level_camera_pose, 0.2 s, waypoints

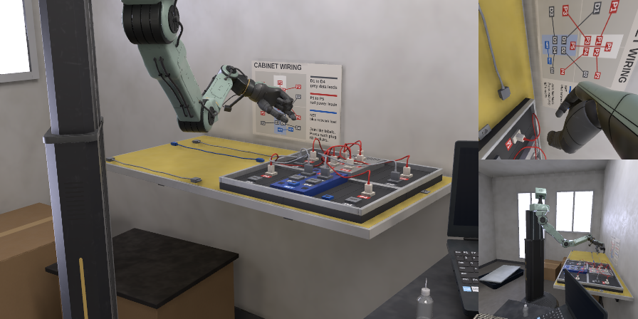R 167 370 2066, 67 57 -47, 58 -1 81, 20, tips 19 29 148, 20 83 150, 8 52 90, -13 49 80. Base. Camera 531, -1 24 97, 100 2 0
R542593766567557453558499581020t500500500i500500500m500500500r500500500 B500500500

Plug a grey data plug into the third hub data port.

R538595772564557449563499578019t500499500
